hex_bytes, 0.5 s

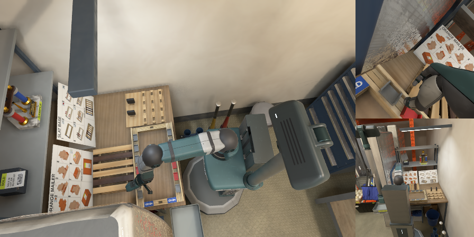R -326 1558 204, -2 100 0, -97 -2 -26, 22, tips 15 21 124, 15 72 125, 7 44 74. Base. Camera 1640, -3 91 40, 100 3 0

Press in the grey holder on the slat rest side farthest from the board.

9838229807EA800737C56800800800800800800800800800800800800
